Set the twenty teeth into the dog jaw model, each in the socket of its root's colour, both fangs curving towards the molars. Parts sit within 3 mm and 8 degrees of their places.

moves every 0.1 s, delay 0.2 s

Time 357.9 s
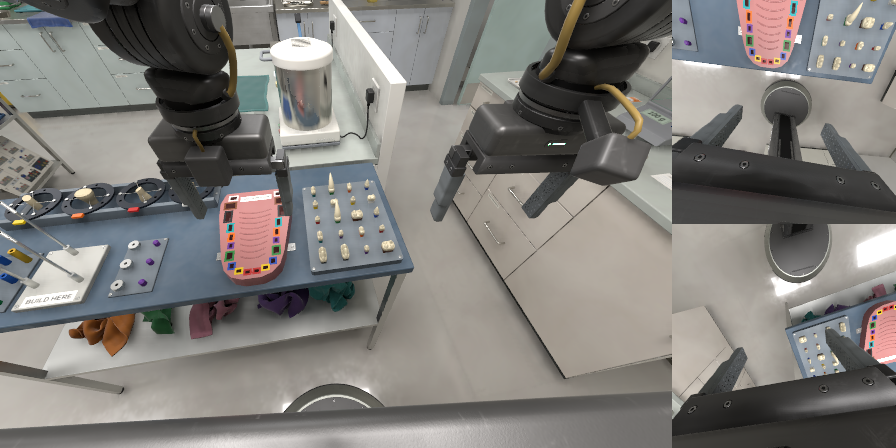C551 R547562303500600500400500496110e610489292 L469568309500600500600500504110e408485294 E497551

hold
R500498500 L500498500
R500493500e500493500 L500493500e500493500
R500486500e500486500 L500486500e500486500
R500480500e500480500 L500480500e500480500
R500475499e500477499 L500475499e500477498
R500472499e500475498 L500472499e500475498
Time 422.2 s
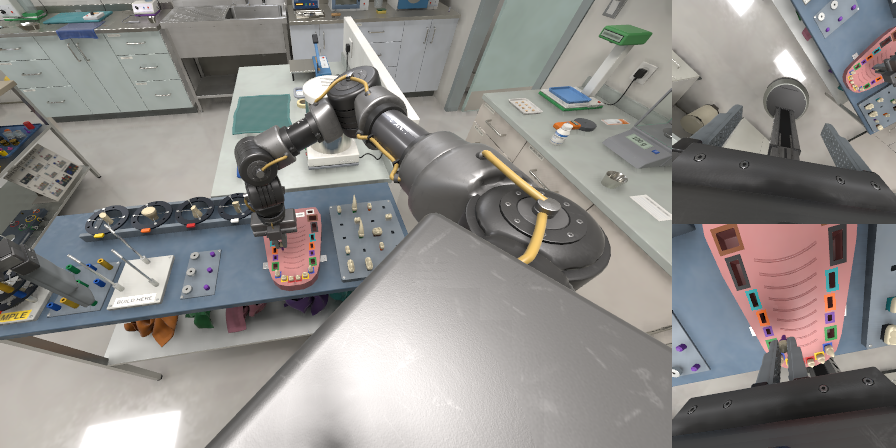C552 R457657352501600499599499514011e507561369 L423568266500600500569500572110e390485213 E453552

R498516500
R500511500
R501506500
hold
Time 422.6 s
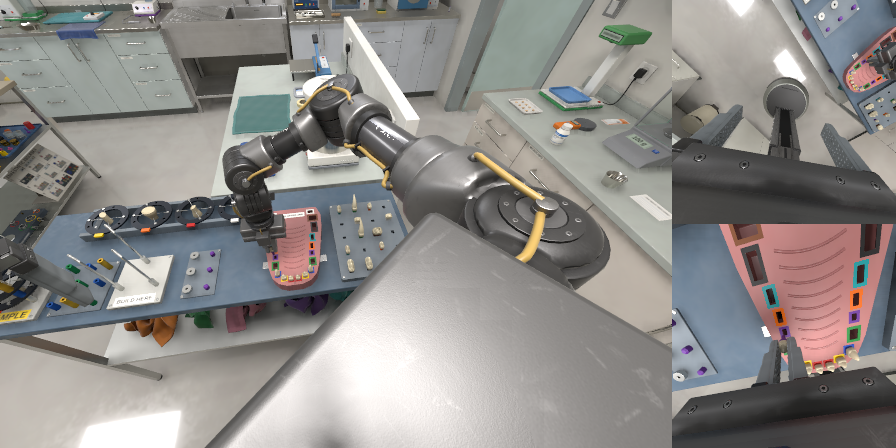C552 R453663352500600500599500514011e504564367 L423567266500600500569500572110e389485212 E453552

hold
hold
hold
R501504500
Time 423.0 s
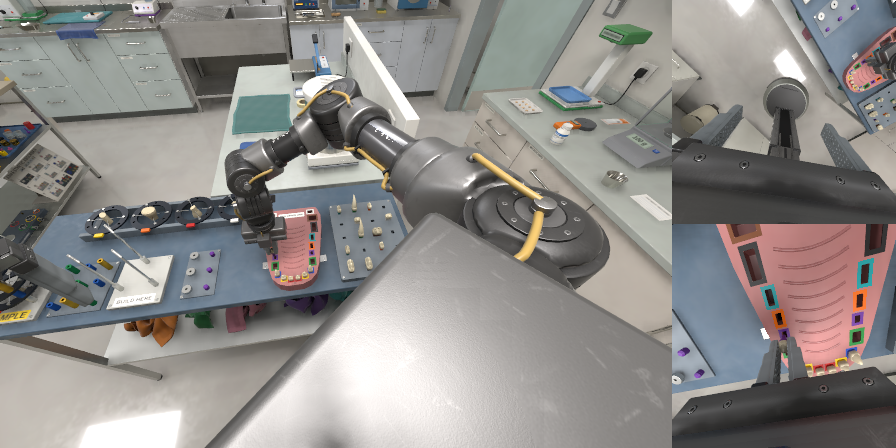C552 R453664352500600500599500514011e504565367 L423567266500600500569500572110e389485213 E453552

R501508499
R501513499
R500515499
R500515500
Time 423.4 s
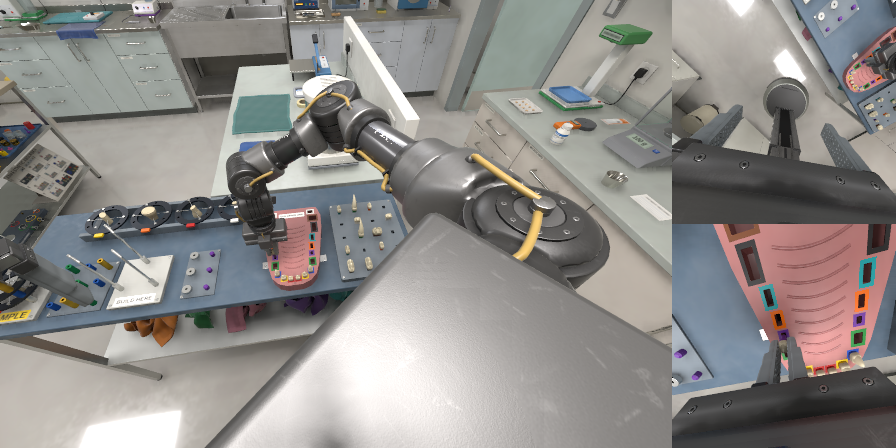C552 R453667351500600500599500514011e503567367 L423567266500600500569500572110e389485212 E453552

R500512500
hold
R500502500
hold
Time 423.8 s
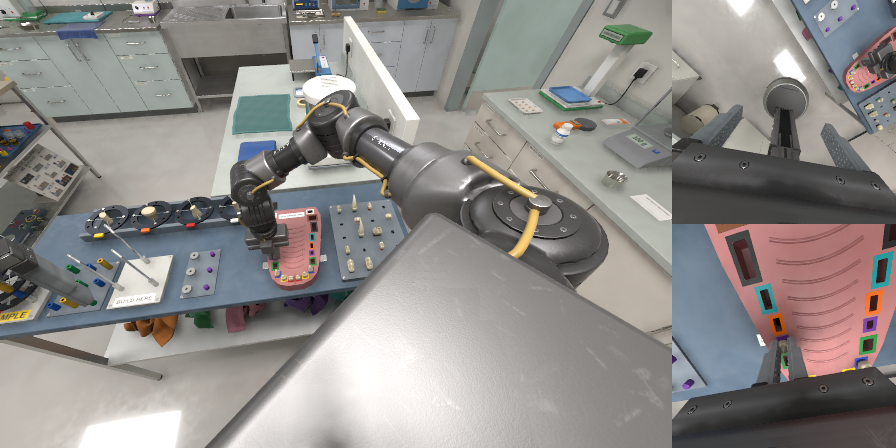C552 R453671352500600500599500514011e503570366 L423567266500600500569500572110e389485212 E453552

hold
R500501500500500500511
hold
hold
hold
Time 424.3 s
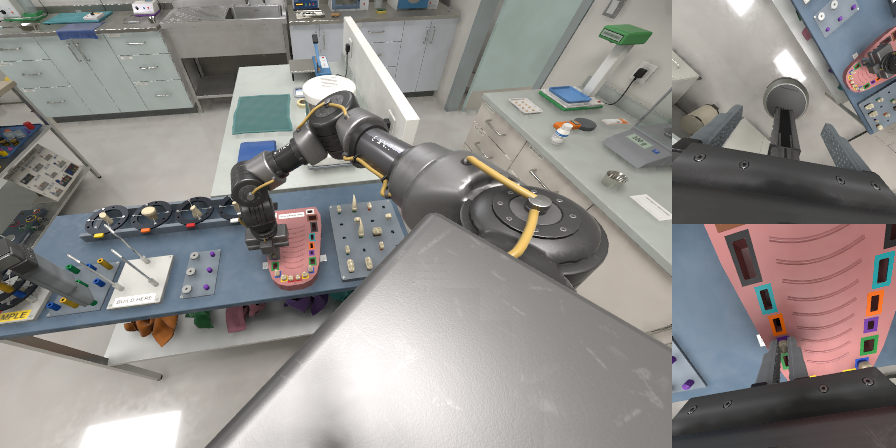C552 R453672352500600500599500514022e503570366 L423567266500600500569500572110e389485212 E453552

R500493500
R500482500
R505469500
R517461499
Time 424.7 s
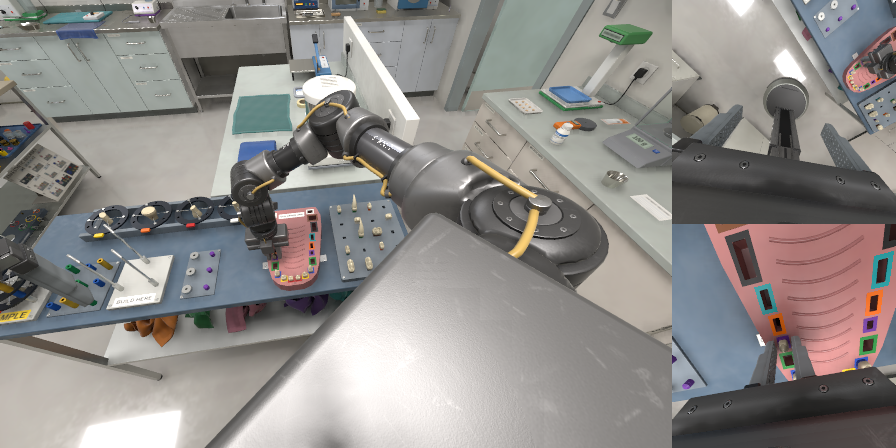C552 R453669352500600500599500514022e503568367 L423567266500600500569500572110e389485212 E453552

R532466498
R547481498
R558495498e548493514
R561500499
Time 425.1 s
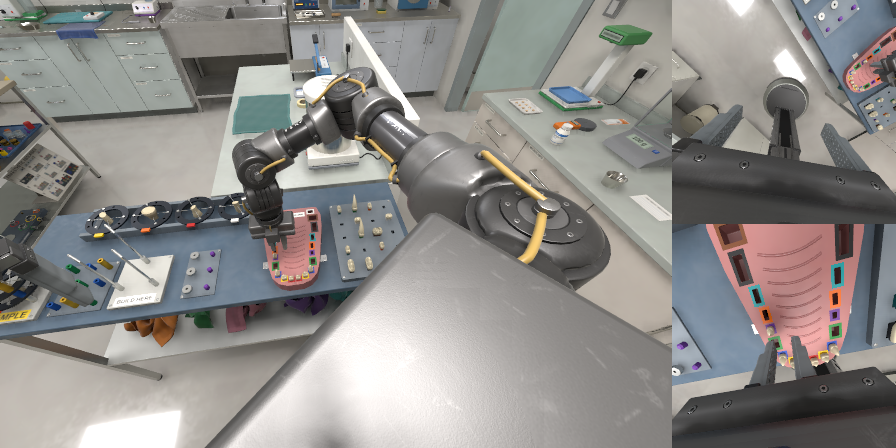C552 R465656351500600500599500514022e515560372 L423567266500600500569500572110e389485213 E453552

R561501499
R561501498
R561500497
R560499497
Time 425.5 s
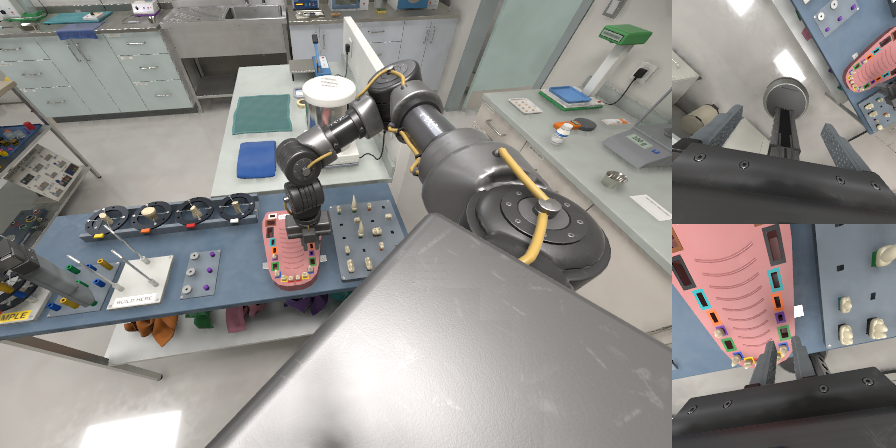C552 R489657350500600500599500514022e537560375 L423568266500600500569500572110e389485212 E453552

R560500498
R560500499
R560501498500500499503
R560502498
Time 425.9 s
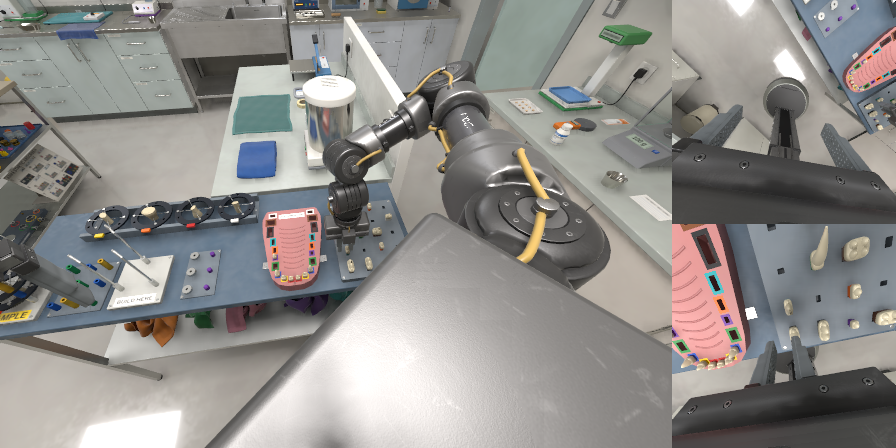C552 R513656349500600500599500514022e562560373 L423568266500600500569500572110e389485212 E453552

R554510498
R546523498500500500500
R532533499
R516535500e505508497
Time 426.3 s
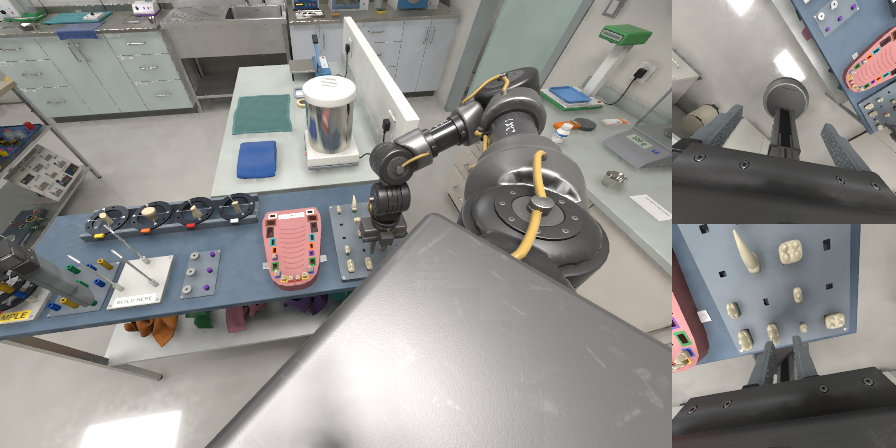C552 R535661349500600500599500514025e585561365 L423567266500600500569500572110e389485213 E453552

R505529501e493507503
R500520501
R499511500
hold
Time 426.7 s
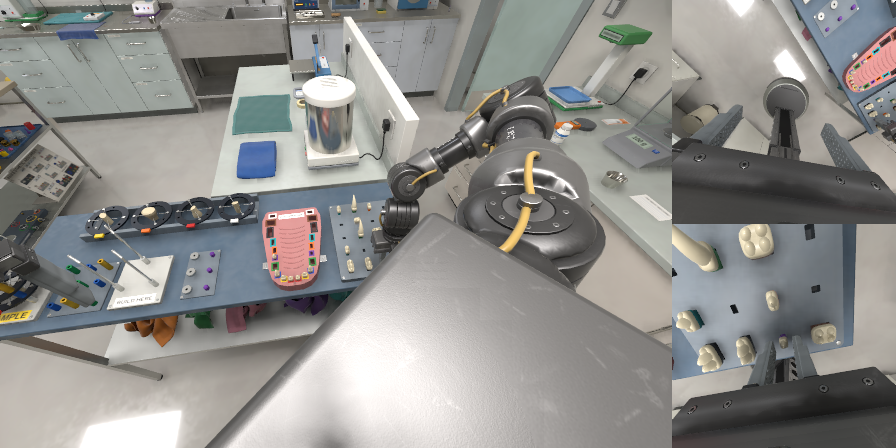C552 R540673348500600500599500514025e585564364 L423568266500600500569500572110e389485212 E453552

hold
hold
R500500500
R500500500500500500475
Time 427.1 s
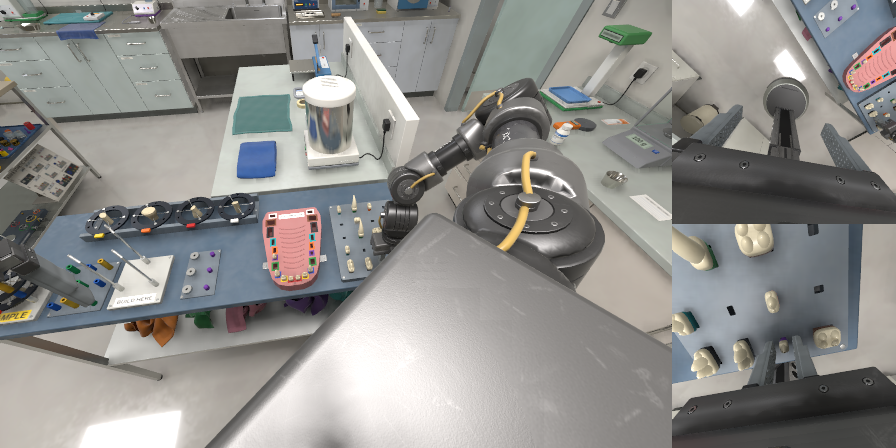C552 R539674349500600500599500514025e584564365 L423567266500600500569500572110e389485213 E453552

hold
hold
R500500499
hold
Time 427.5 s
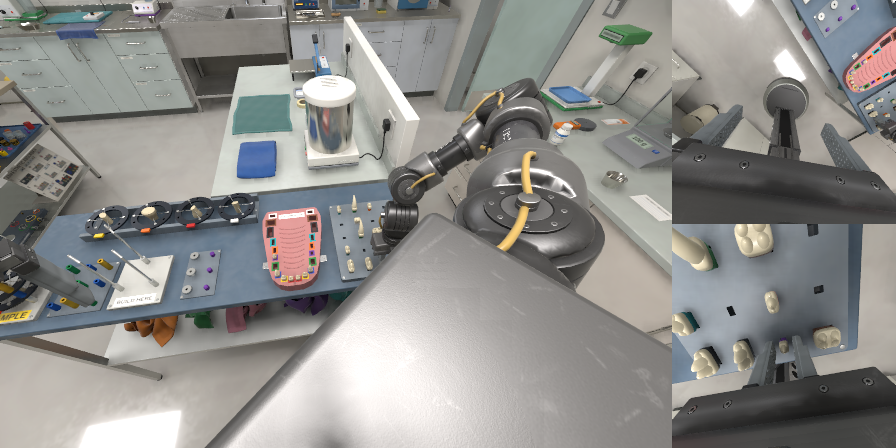C552 R540674348500600500599500514012e585564364 L423568266500600500569500572110e389485212 E453552

hold
hold
R499496500
R500490500
R500480500
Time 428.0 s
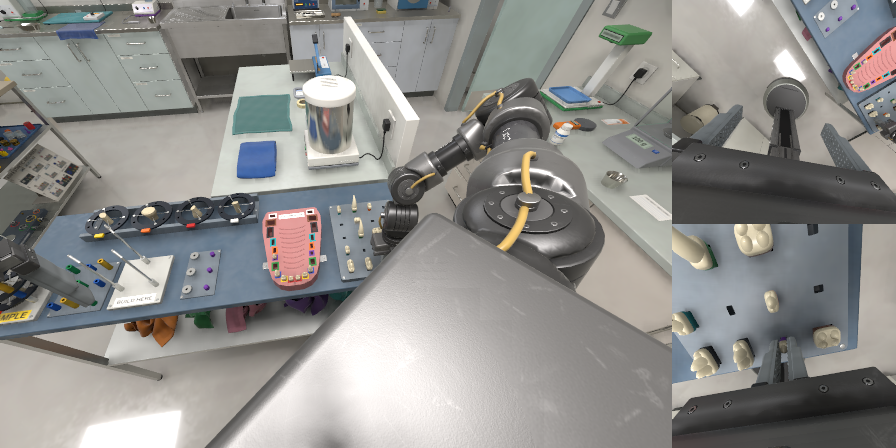C552 R539673348500600500599500514011e585564364 L423568266500600500569500572110e389485212 E453552

R498472500
R488465501
R476465502
R460476505
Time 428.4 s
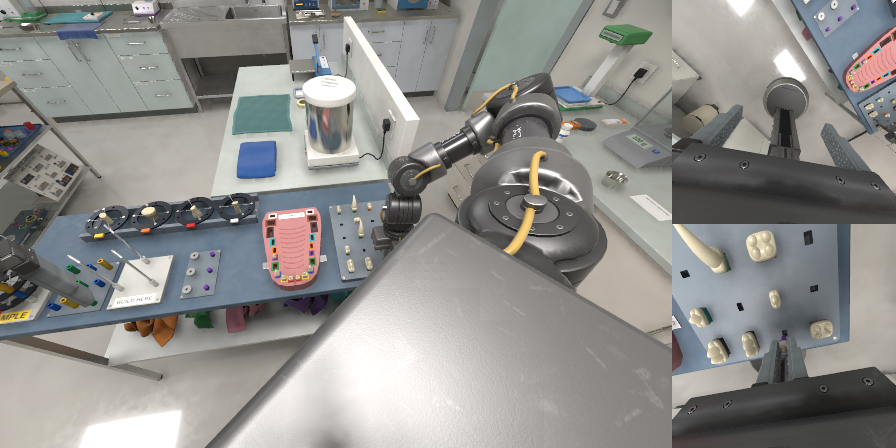C552 R538663349500600500599500514011e587560363 L423567266500600500569500572110e389485213 E453552

R448489507
R442498508e436500523
R440500507e436499519
R442500506e438499513
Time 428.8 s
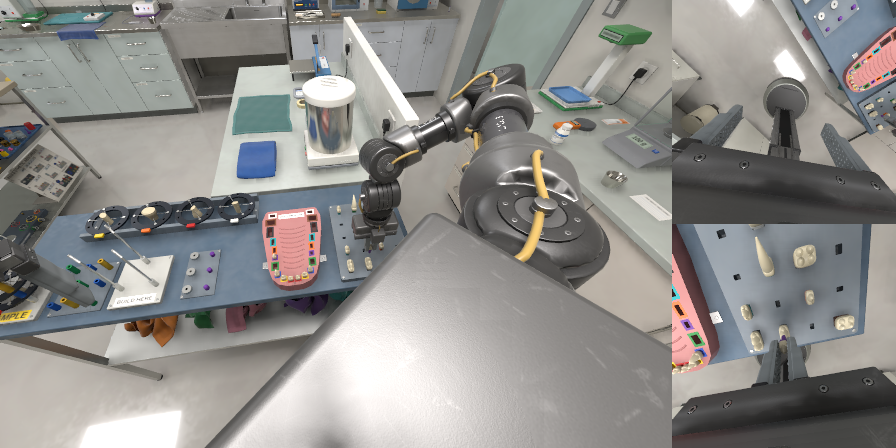C552 R519657351500600500599500514011e569559372 L423568266500600500569500572110e389485213 E453552

R442499506
R447499506
R450500506
R457503505
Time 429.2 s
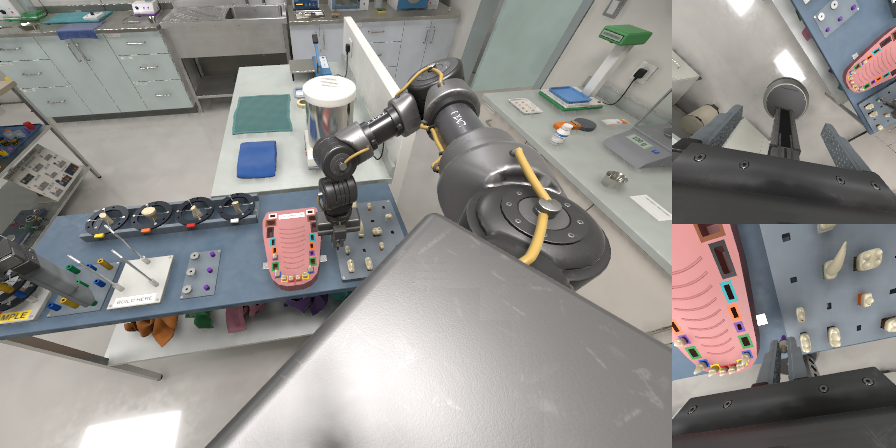C552 R496657354500600500599500514011e545559376 L423568266500600500569500572110e389485213 E453552

R465506504
R479512502
R491516501
R499515500
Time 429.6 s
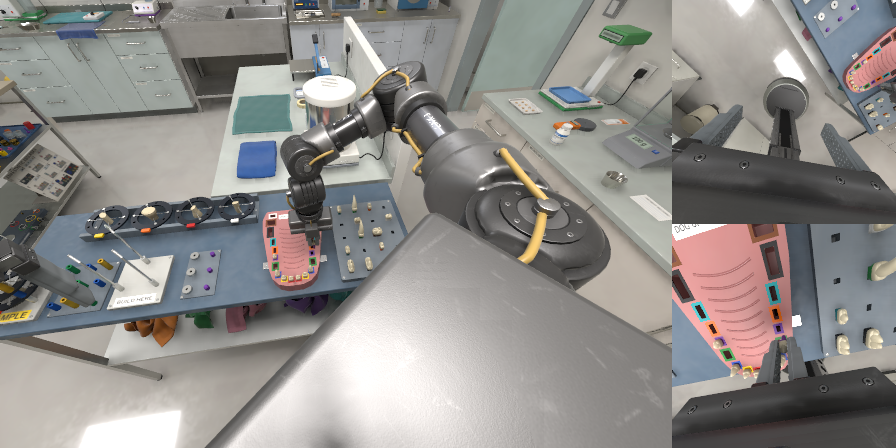C552 R482659356500600500599500514011e532561375 L423568266500600500569500572110e390485213 E453552

R500511501
hold
hold
hold
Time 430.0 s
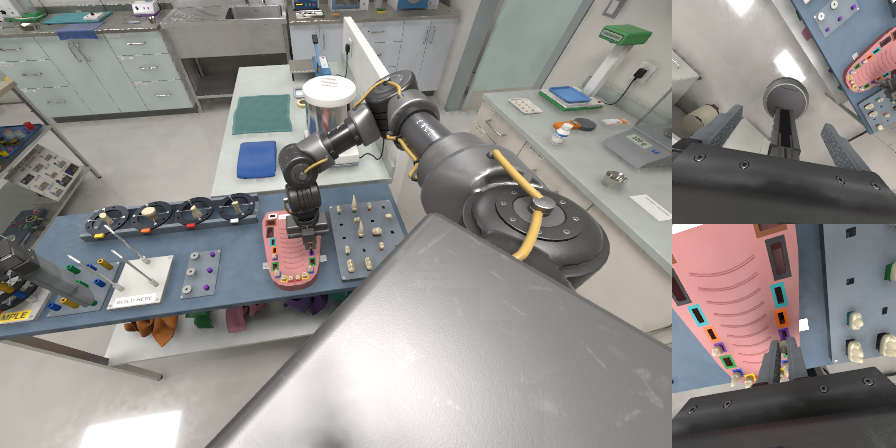C552 R481664356500600500599500514011e530565375 L423568266500600500569500572110e389485212 E453552

hold
hold
R501504499
R501509499
R500514499
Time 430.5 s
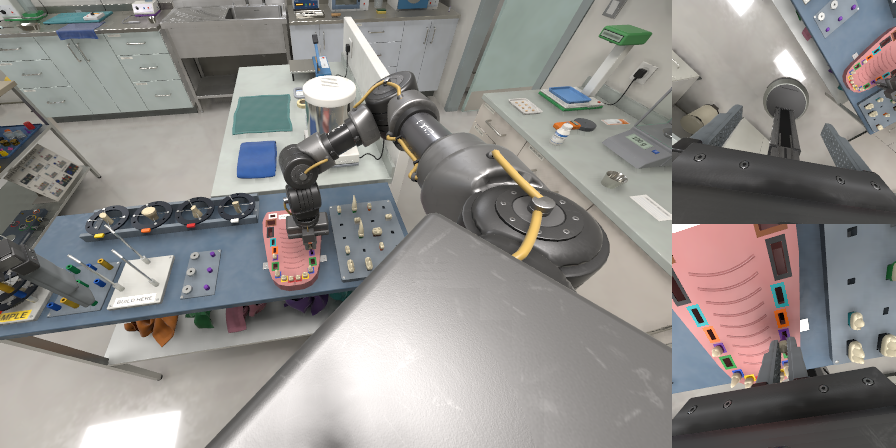C552 R481664356500600500599500514011e531565375 L423568266500600500569500572110e389485213 E453552

R499515500
R500514500
R500511500
R500506499
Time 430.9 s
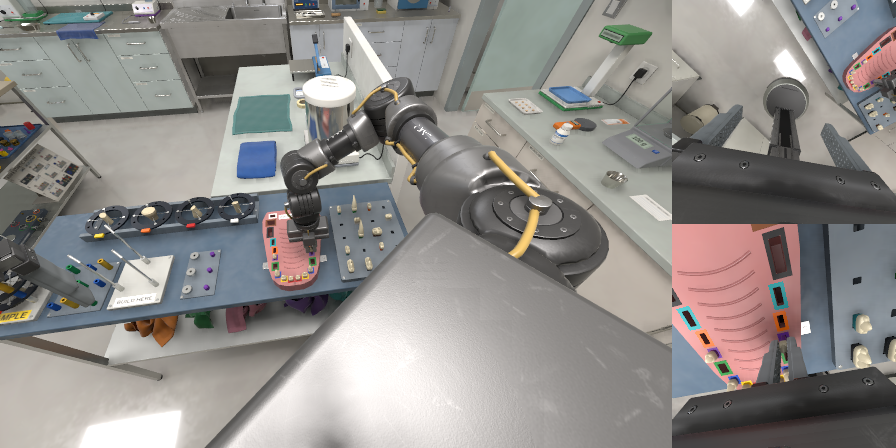C552 R481669356500600500599500514011e530569374 L423568266500600500569500572110e389485212 E453552

hold
hold
R500501500500500500511
hold
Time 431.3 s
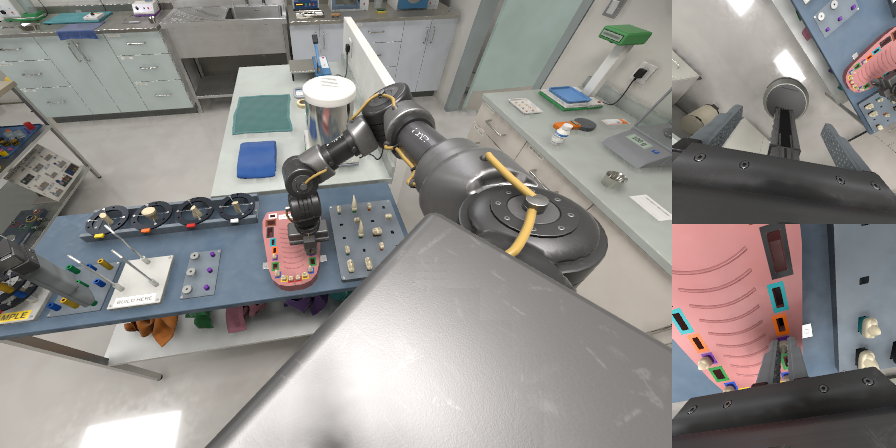C552 R481671356500600500599500514011e529570374 L423568266500600500569500572110e389485213 E453552

hold
hold
R500498500e499495501
R500488500
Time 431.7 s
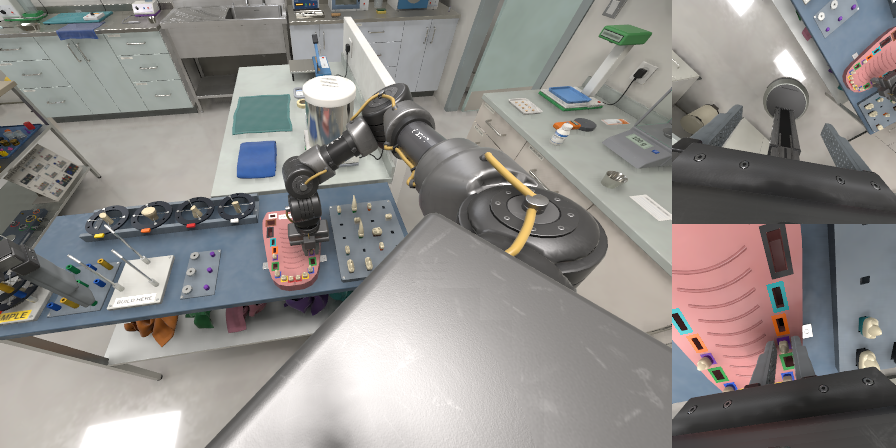C552 R481672356500600500599500514022e530570374 L423568266500600500569500572110e389485213 E453552

R503477500
R518473501
R535476504
R550486507
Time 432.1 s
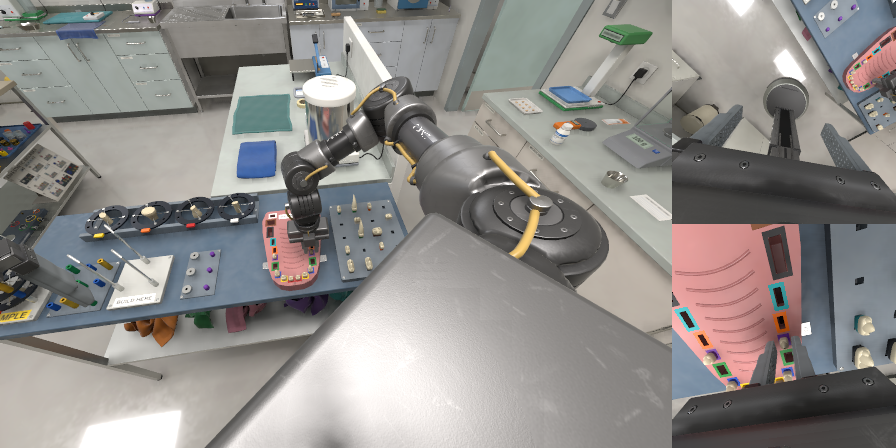C552 R482666356500600500599500514022e533564375 L423567266500600500569500572110e389485212 E453552

R558495508499500500503
R560500508
R560500508
R559500507
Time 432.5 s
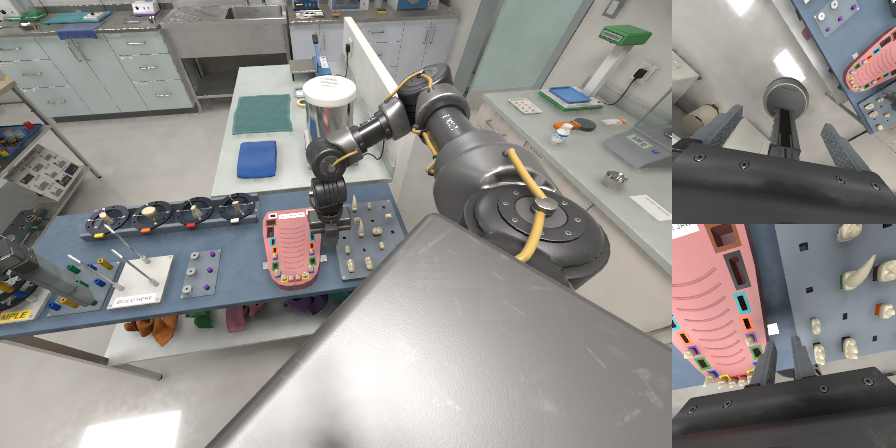C552 R502661358500600500599500514025e556561374 L423567266500600500569500572110e389485212 E453552

R558501507e559494482
R555507507e554496480
R549515506e541500481
R532524504e521503490
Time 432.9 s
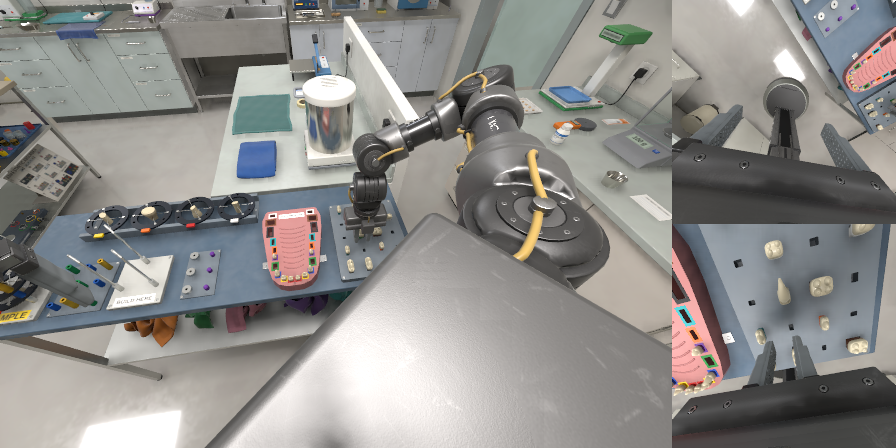C552 R526661361500600500599500514025e580559367 L423567266500600500569500572110e389485212 E453552

R515529503
R503524501
R499516500
R499507499501500500500
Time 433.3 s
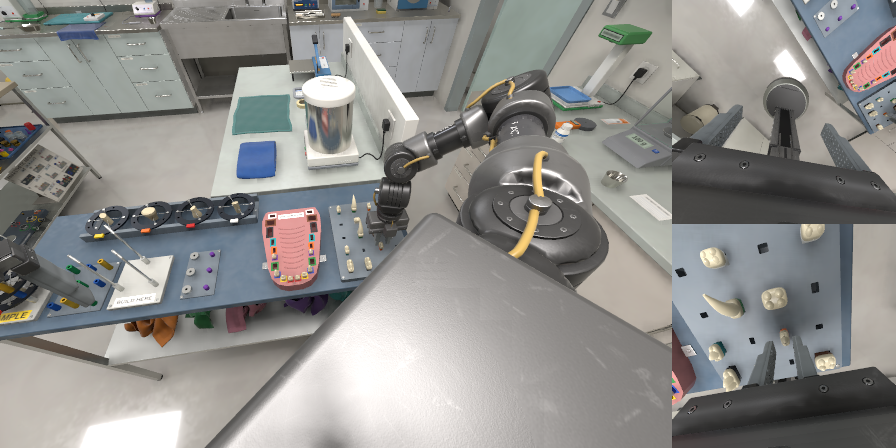C552 R537671363500600499599500514025e584562365 L422567266500600500569500572110e389485212 E453552

hold
hold
R500500500
hold
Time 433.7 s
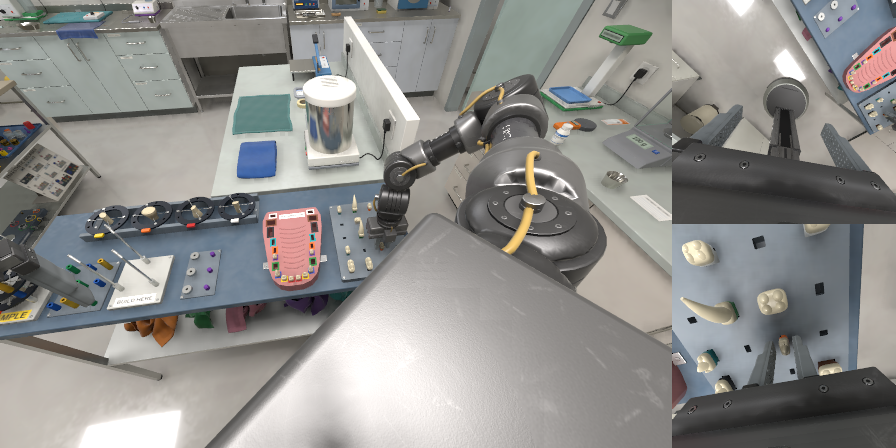C552 R538674363500600500599500514025e583563366 L423568266500600500569500572110e389485213 E453552

hold
hold
R499500500
hold
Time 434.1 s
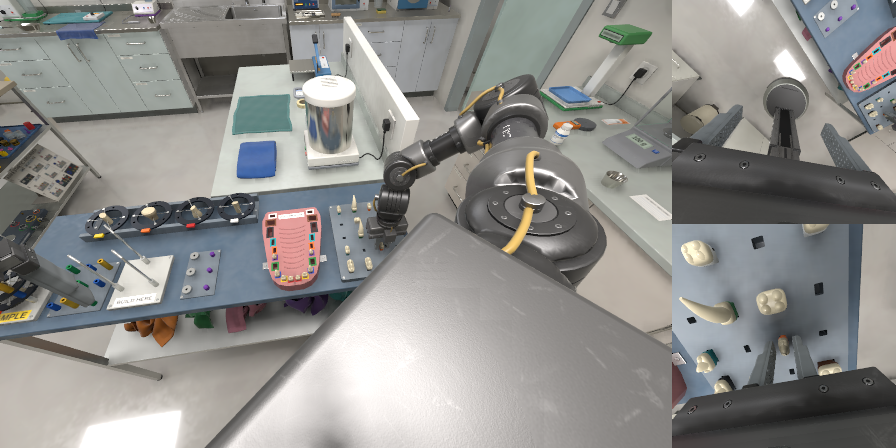C552 R537674363500600500599500514025e583563365 L423568266500600500569500572110e389485212 E453552

hold
hold
R499500500500500500475
hold
hold
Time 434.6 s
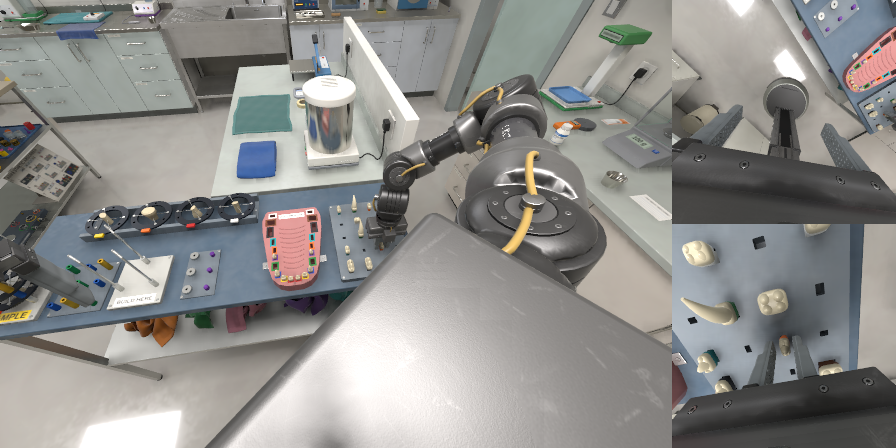C552 R537674363500600500599500514025e583563366 L423568266500600500569500572110e389485212 E453552

hold
hold
hold
R499498499
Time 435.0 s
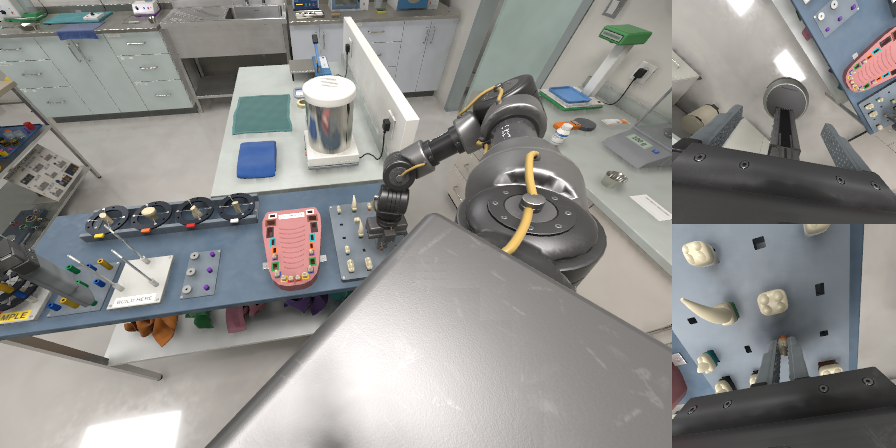C552 R537674363500600500599500514012e583563366 L423568266500600500569500572110e389485213 E453552

R499495499
R500489500
R499479500
R497470499
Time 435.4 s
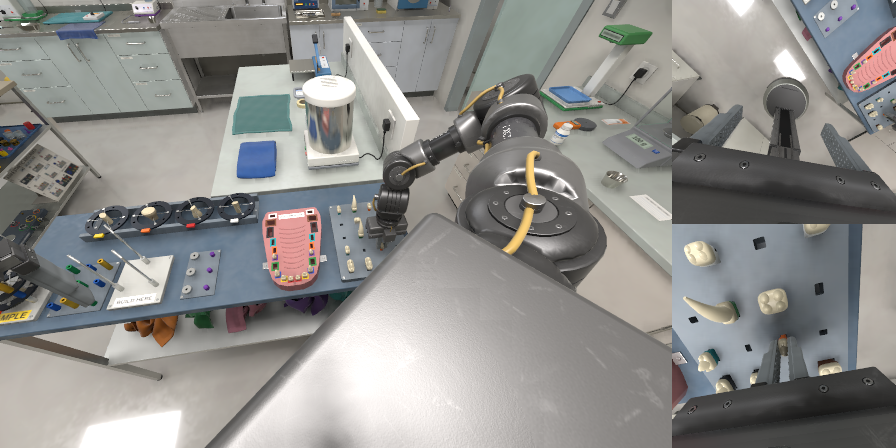C552 R537672363500600500599500514012e583562365 L423568266500600500569500572110e389485212 E453552

R487464499
R474465498
R458477498
R445490497
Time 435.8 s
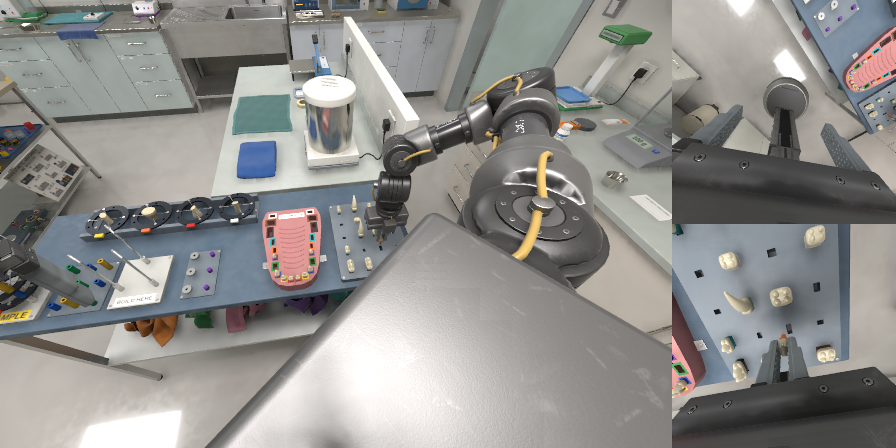C552 R532659363500600500599500514012e584558366 L422567266500600500569500572110e389485213 E453552

R439499496e436501522
R438500497e435499518
R440500497
R441500495
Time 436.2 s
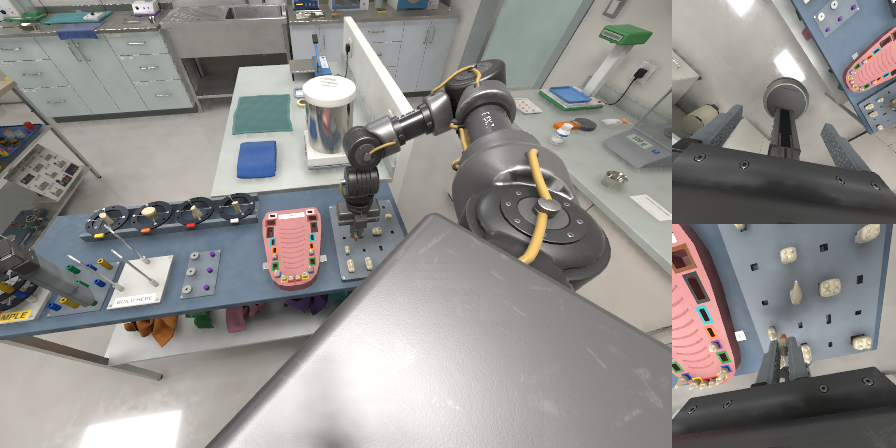C552 R510657361500600500599500514012e561558373 L423568266500600500569500572110e389485212 E453552

R441500495
R442500496
R440499497
R440500496
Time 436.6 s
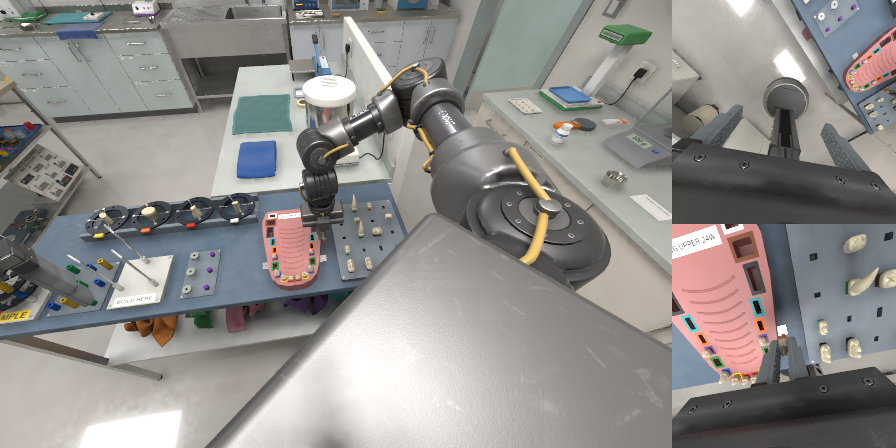C552 R485657360500600500599500514012e536559376 L423567266500600500569500572110e389485213 E453552

R442500496e445500489
R448500496
R455501497
R464505498
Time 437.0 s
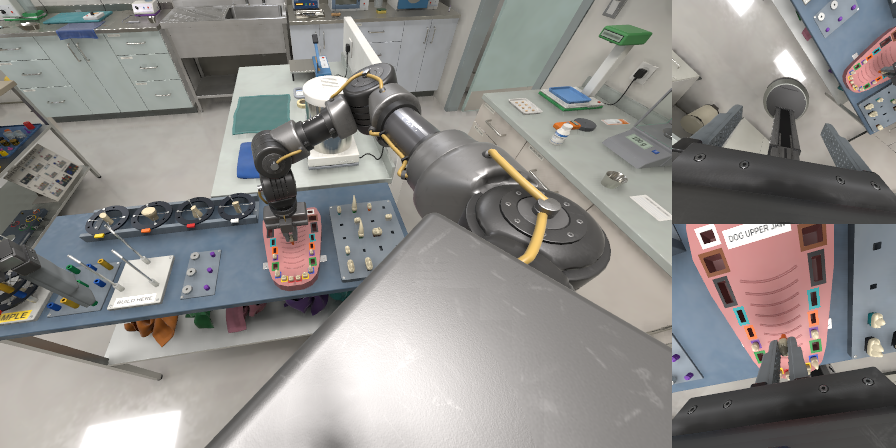C552 R462658359500600500599500514012e514561372 L423568266500600500569500572110e389485213 E453552

R476511499
R489517500
R498516500
R500511500
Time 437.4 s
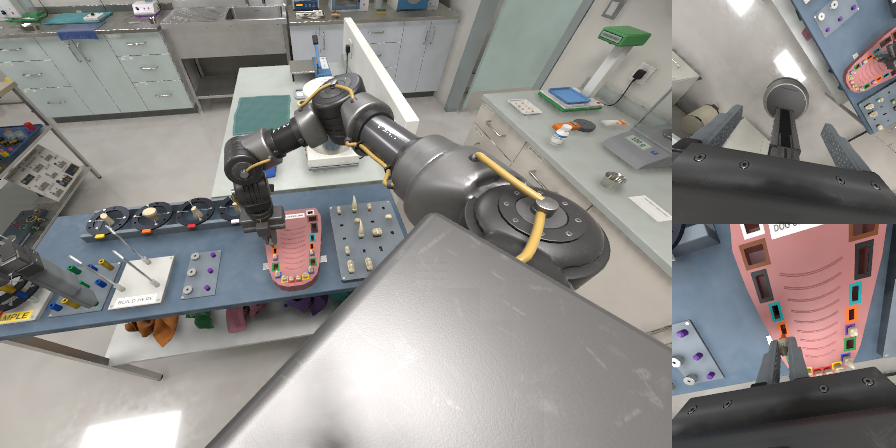C552 R452662358500600500599500514012e504564368 L423569266500600500569500572110e389485213 E453552

R501505500
hold
hold
hold
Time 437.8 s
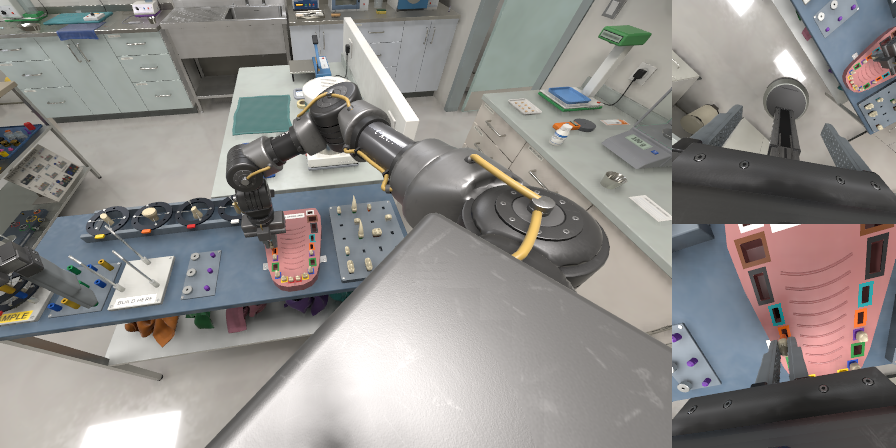C552 R451665358500600500599500514012e504566367 L423568266500600500569500572110e389485213 E453552

hold
hold
R501500500
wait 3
R501503500
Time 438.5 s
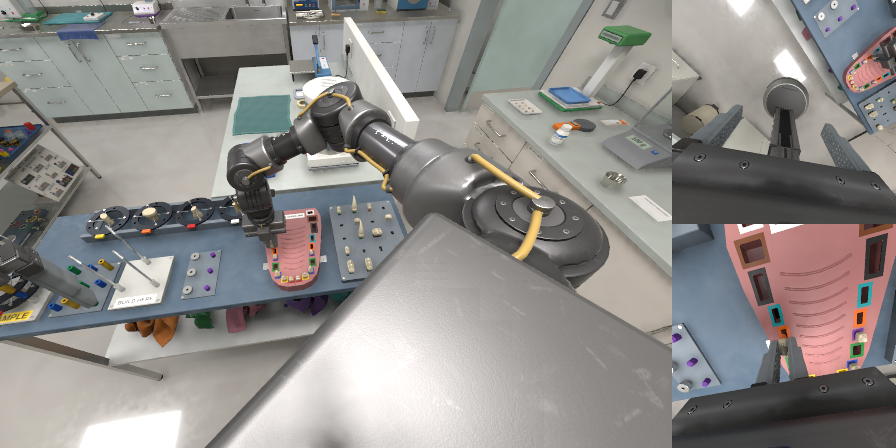C552 R452665358500600500599500514012e504566367 L423568266500600500569500572110e389486213 E453552

R501508501
R501513501
R500515501
R500515500
R501512500
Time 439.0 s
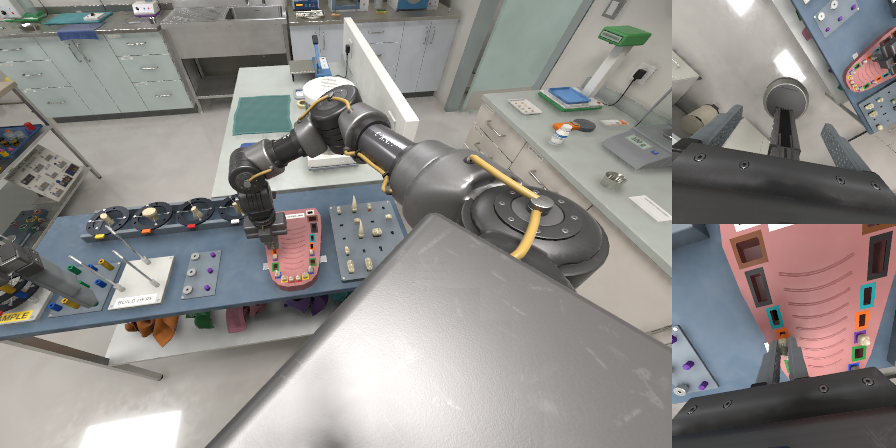C552 R452668359500600500599500514012e504569367 L423568266500600500569500572110e389486213 E453552

R500506500
hold
hold
hold
